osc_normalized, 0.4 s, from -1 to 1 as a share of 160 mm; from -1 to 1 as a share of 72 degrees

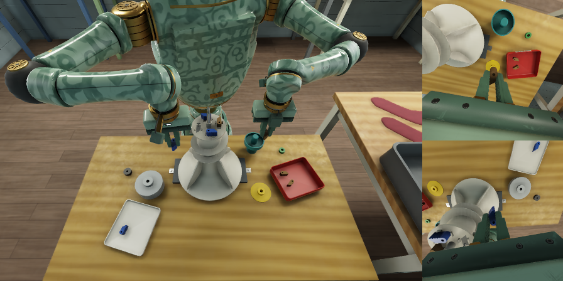R 386 -232 319, 0 -1 -100, -20 -98 1, 13. L 433 58 288, 0 1 -100, 36 93 1, 13. Base. Camera 743 -247 794, -55 20 -81, 36 93 -1

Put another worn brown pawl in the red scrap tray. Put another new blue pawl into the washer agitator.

[-0.225, 0.408, 0.257, -0.001, -0.002, -0.089, 1.00, 0.136, 0.356, -0.437, 0.000, 0.000, 0.000, 0.99, 0.000, 0.000, 0.000]
